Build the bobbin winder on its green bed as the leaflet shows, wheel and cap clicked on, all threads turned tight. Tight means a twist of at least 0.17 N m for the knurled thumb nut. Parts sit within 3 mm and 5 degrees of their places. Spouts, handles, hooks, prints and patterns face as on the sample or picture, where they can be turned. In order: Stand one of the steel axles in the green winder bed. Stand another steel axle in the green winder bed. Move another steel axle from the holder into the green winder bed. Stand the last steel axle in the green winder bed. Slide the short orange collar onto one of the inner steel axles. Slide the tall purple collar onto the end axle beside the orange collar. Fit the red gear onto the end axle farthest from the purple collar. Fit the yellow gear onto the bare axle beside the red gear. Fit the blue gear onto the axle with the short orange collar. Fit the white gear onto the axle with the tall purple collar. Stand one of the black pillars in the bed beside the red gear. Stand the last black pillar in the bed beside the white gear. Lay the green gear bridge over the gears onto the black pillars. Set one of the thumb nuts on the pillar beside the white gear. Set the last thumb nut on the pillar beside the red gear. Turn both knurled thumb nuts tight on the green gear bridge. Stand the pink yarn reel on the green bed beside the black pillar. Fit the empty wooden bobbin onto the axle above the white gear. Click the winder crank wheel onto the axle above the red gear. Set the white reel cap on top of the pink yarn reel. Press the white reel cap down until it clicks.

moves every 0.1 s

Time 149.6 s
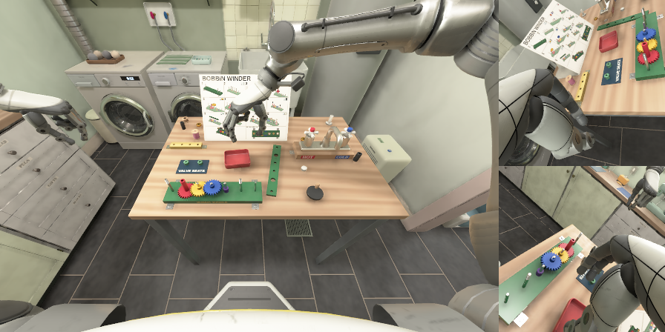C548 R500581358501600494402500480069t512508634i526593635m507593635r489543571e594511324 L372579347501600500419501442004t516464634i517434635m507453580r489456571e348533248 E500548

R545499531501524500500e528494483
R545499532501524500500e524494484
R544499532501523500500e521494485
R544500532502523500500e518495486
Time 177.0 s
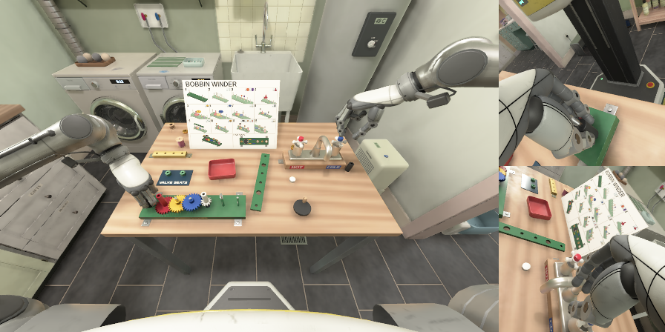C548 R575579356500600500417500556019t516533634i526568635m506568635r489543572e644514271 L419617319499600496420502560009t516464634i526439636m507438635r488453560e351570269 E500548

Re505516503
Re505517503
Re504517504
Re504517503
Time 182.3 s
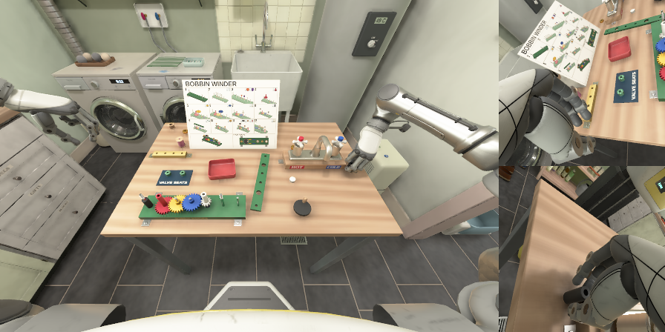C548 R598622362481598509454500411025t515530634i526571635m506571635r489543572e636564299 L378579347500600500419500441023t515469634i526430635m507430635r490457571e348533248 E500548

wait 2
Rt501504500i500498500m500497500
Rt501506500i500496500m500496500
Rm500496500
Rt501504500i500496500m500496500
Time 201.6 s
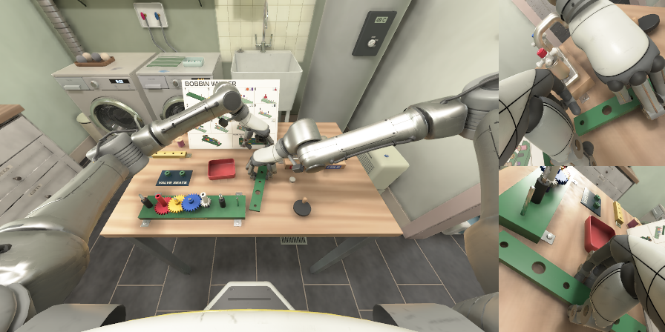C548 R510625349501600505402500519031t515528634i526575635m506575635r489545561e612539321 L504612374500600501400500509027t515479622i517419623m507453574r489455566e411579327 E500548

Rt501520495r500502499 L454474482499493500500m500500506r501501505
R500498499t501520494m500491497 L454475482499493500500r500501504
R500491499t501520494 L454475481499493500500m500500502
R499482498t501520494 L453476481499493500500
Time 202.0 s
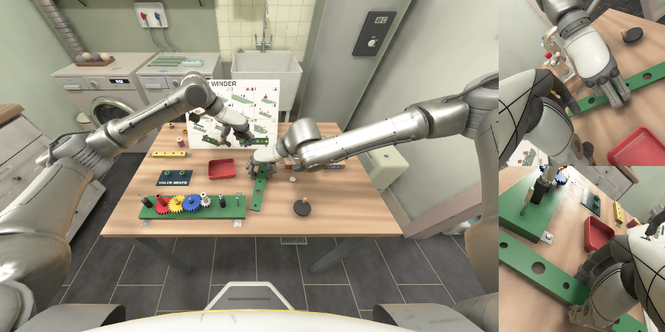C548 R510624349501600505402500519031t515528634i526575635m507575635r489547560e612537321 L486602367500600501400500499028t515480622i517419623m507453580r489456571e392575320 E500548

R497469498t501520495e495471498 L453476481499493500500
R494459498t501520495e492462497 L453476481499493500500
R486454498t501520495e486461499 L453475481499492500500
R479458496500501500500t501520494e481468502 L454475481499493501500
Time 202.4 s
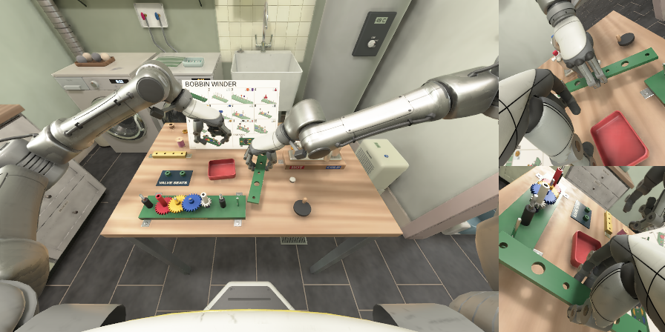C548 R508609349500600505402499519031t515527634i526574635m507575635r489547560e610525320 L467592359501600501401501488028t515480622i517419623m507453580r489456571e375569308 E500548

R475468496500505500500t501520494 L454476482499493501500
R476480497500509500500t501520494 L453476482499493500500
R479489497500512500500t501520495 L452478483499493500500
R483494497499514500500t501520495 L452479484499493500500
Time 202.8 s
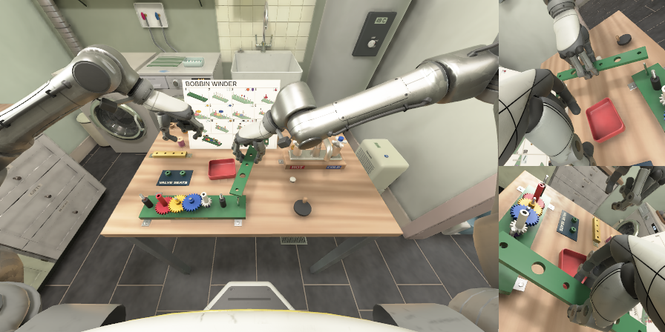C548 R498600348501600505405500530031t515528634i526574635m507575635r489547560e604521323 L447583352500600501402500478028t515480622i517419623m507453580r489456571e362560293 E500548

R484496497499516500500t500520495 L451482485499492500500
R484497497500516501500t500520495 L449485487499492501500
R484498497500516501500t500520495 L447489489499493501500
R485499497500516500500t500520494 L447492491500493500500
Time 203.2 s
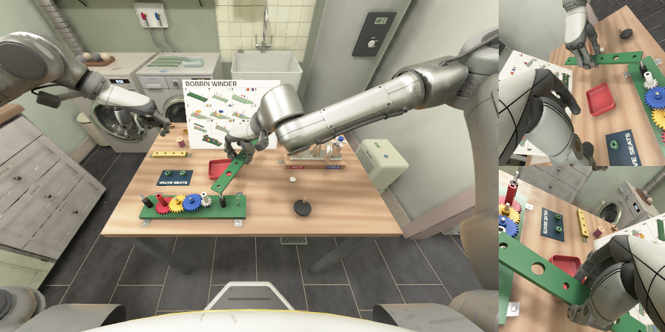C548 R491599347502600503414500551031t515527634i526574635m507575635r489547560e599526327 L426577347500600500405500468028t515480622i517419623m507453580r489456571e352551274 E500548

R484499496500516500500t500520494 L447495493500493500500
R485499495500516500500t500520494e477504510 L446497493499493501500e490474462
R485499495499516501500t500520495e476502510 L446498494499493501500e495473465
R485498495500515501500t500520495 L447498494500492501500
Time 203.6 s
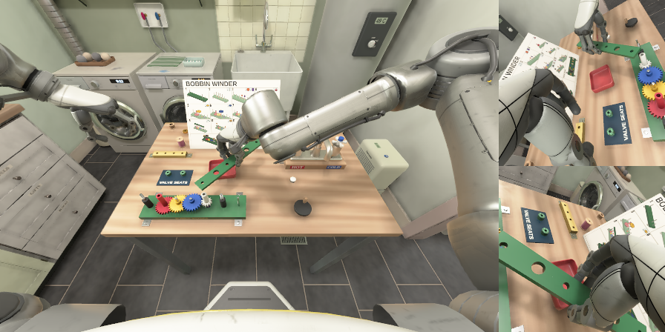C548 R485599346502600501428501570031t515528634i526574635m507575635r489547560e590528332 L404576344500600500409500458028t515480622i517419623m507453580r489456571e348540257 E500548

R485498494500515500500t500520495 L447499495500492501500
R485499494500516500500t500520495 L446499494500493501500
R486499493500516500500t500520494 L447499494500493500500
R486499492500516501500t500520494 L447499494500493501500
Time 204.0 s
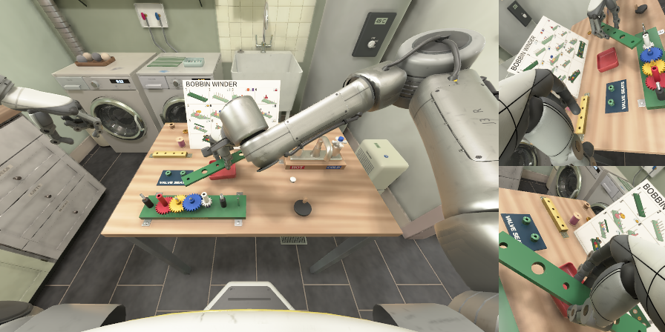C548 R478599344502600501446501584031t515527634i526574635m507575635r489547560e578529335 L381576343501600500414501449028t515480622i517419623m507453580r489456571e349528246 E500548

R486498492500516501500t500520494 L447499494500493501500
R486499492500516500500t500520495 L447499494500493501500
R486499491500515500500t500520495e468496503 L449501493
R487499490499515500500t500520495e467496501 L454503493
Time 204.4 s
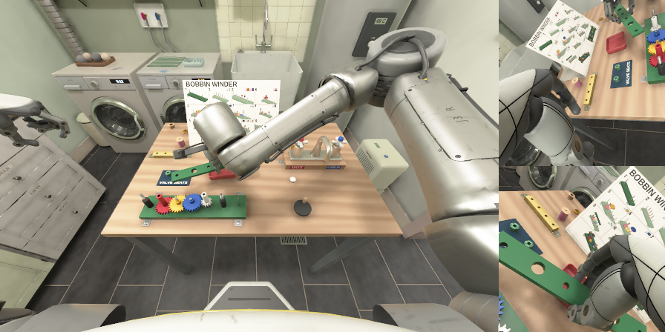C548 R472599341501600500467501594031t515527634i526574635m507575635r489547560e566529337 L359576341501600501419501441028t515480622i517419623m507453580r489456571e351521243 E500548

R487498490500516501500t500520495e470497501 L467506494
R488498489500516501500t500520495 L480507496
R489498488500516500500t500520494 L492504497
R487498487500515500500t500520494
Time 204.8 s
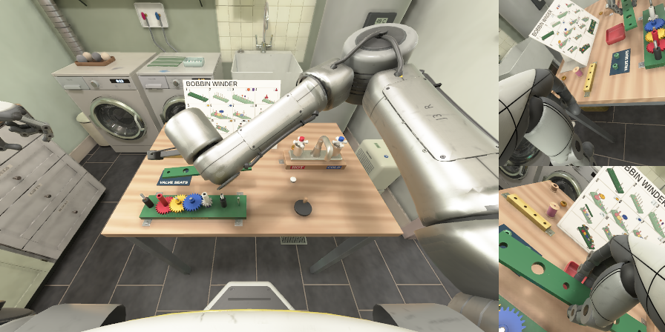C548 R467599337500600499489501599031t515527634i526574635m507575635r489547560e554528337 L349579340501600500419501441028t515480622i517419623m507453580r489456571e350526244 E500548

R480498479500510500500t500520494 L502499498
R472499470500504500500t500520495
R468500466500501500500t499520495
R470502468t499520495e458500490
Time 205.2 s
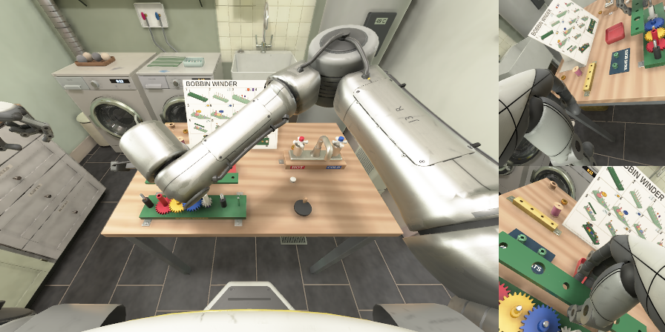C548 R456599326500600499499501600031t515527634i526574635m507575635r489547560e537528334 L349579340500600500419500442028t515480622i517419623m507453580r489456571e350526244 E500548

R478504475t499520495
R487505484t499520494
R495503492t499520494 L502498498
Rt499520494
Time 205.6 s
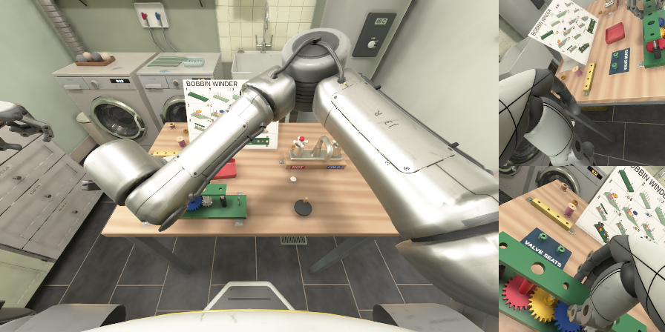C548 R449601319500600499499501600031t515528634i526574635m507575635r489547560e528529332 L349579340500600500419500442028t515480622i517419623m507453580r489456571e350526244 E500548

Rt499520495
Rt499520495
Rt499520495
Rt499520494
Rt499520494
R503498499t499520494 L503498497
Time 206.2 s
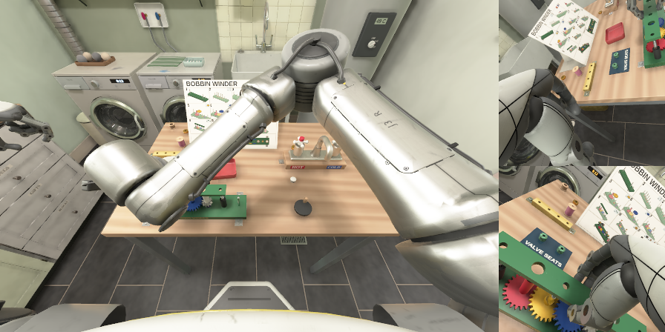C548 R449601319500600499499501600031t515528634i526574635m507575635r489547560e528529332 L349579340500600500419500441028t515480622i517419623m507453580r489456571e350526244 E500548

Rt499520495
Rt499520495 L503498497
Rt499520495
Rt499520494
R501500499t499520494
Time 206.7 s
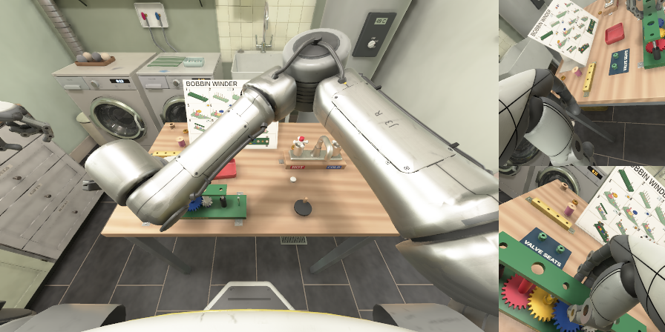C548 R450601319500600499499501600031t515527634i526574635m507575635r489547560e528529332 L349579339500600500419500442028t515480622i517419623m507453580r489456571e350525244 E500548

R500502498t499520494
R500504498499500501500t499520495
R501505498t499520495
R501504499t499520495i499490498
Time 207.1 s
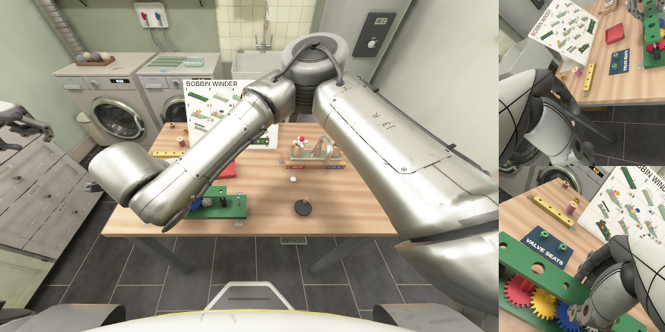C548 R450603319499600498499502600031t515527634i526574635m507575635r489547560e528531332 L349579339500600500419500442028t515480622i517419623m507453580r489456571e350525244 E500548

R501503499t499520494
R501502499t499520494
R501504499t498520494
R501505499t498520495
